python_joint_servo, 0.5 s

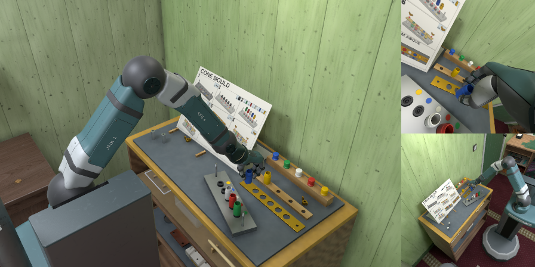R joints 98 34 113 -5 7, 4 -558 1000, 7 -2 -100, -23 -97 1, 18, tips 15 29 124, 24 62 125, 7 62 125. Torso joints 740. Base. Camera -685 149 1918, 64 -47 -60, -60 -80 -1
arm.servo_j([1.704, 0.593, 1.978, -0.085, 0.117])
arm.gripper.move(0.018)
arm.move_thumb(0.015, 0.029, 0.124)
arm.move_index(0.024, 0.062, 0.125)
arm.move_middle(0.007, 0.062, 0.125)
torso.move(0.740)
base.move(0.000, 0.000, 0.000)

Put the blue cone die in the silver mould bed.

arm.servo_j([1.584, 0.627, 2.130, -0.260, 0.123])
arm.gripper.move(0.003)
arm.move_thumb(0.017, 0.046, 0.118)
arm.move_index(0.022, 0.052, 0.122)
arm.move_middle(0.006, 0.054, 0.122)
